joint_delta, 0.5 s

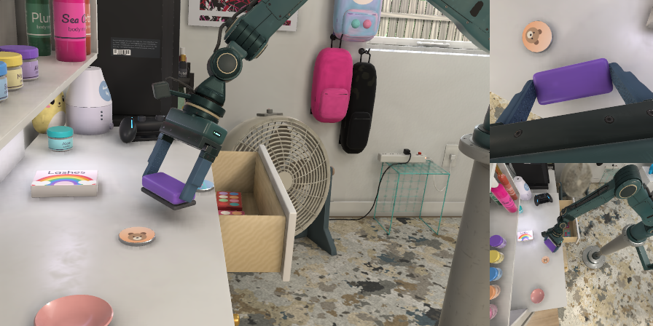R joints 11 53 91 -21 13 -35, 603 -15 834, 41 28 -87, 55 -83 0, 99. Camera 622 826 1163, -16 -93 -32, -99 15 7

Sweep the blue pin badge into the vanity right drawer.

R585536446470540448490
